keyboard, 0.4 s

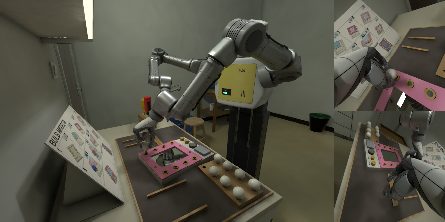R -6 306 851, 0 100 0, -8 0 -100, 17, tips 15 27 135, 16 74 135, 7 47 80, -11 44 71. L -114 346 612, 0 100 0, 100 0 -8, 16, tips 15 -27 134, 17 -71 135, 7 -49 68, -11 -47 60. Base. Camera 426, -1 29 96, 100 5 0

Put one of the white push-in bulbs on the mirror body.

L> f7 x15 thumb 0 -2 0 index 0 1 0
